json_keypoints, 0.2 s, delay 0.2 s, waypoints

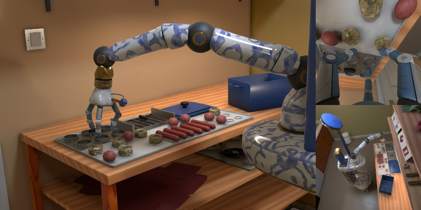R 594 408 82, 12 6 -99, 23 97 9, 62, tips 0 -39 147, 34 19 147, -34 19 147. Base. Camera -600 1135 505, 75 -62 -25, -65 -76 -4
{"arm": {"points": [579.6, 400.1, 200.5, 585.3, 368.2, 77.9, 603.7, 447.3, 85.3], "thumb": [0.0, -38.9, 146.7], "index": [33.5, 19.3, 146.6], "middle": [-33.6, 19.3, 146.6]}, "base": [0.0, 0.0, 0.000]}

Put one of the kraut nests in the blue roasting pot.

{"arm": {"points": [580.5, 400.3, 200.2, 586.6, 367.7, 77.9, 604.4, 446.7, 84.8], "thumb": [0.0, -38.6, 147.0], "index": [33.4, 19.2, 147.0], "middle": [-33.4, 19.2, 147.0]}, "base": [-11.7, 33.3, 0.033]}
